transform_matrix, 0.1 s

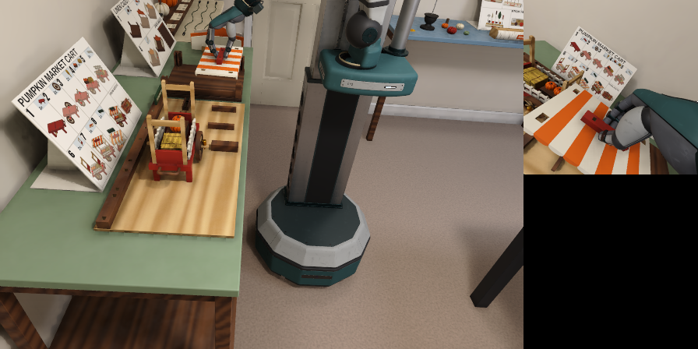R 150 -446 1064, 15 -1 -99, -4 -100 1, 11, tips 15 34 125, 22 60 126, 4 60 125. Base. Camera 1263 -355 1501, -77 5 -63, 0 100 8
matrix: 0.988 -0.042 0.147 0.150 -0.040 -0.999 -0.014 -0.446 0.148 0.008 -0.989 1.064; gripper: 0.011; thumb: 0.015 0.034 0.125; index: 0.022 0.060 0.126; middle: 0.004 0.060 0.125
base: 0.000 0.000 0.000

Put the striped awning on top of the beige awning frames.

matrix: 0.988 -0.042 0.146 0.150 -0.041 -0.999 -0.010 -0.446 0.146 0.004 -0.989 1.095; gripper: 0.000; thumb: 0.017 0.052 0.119; index: 0.021 0.050 0.122; middle: 0.004 0.054 0.122
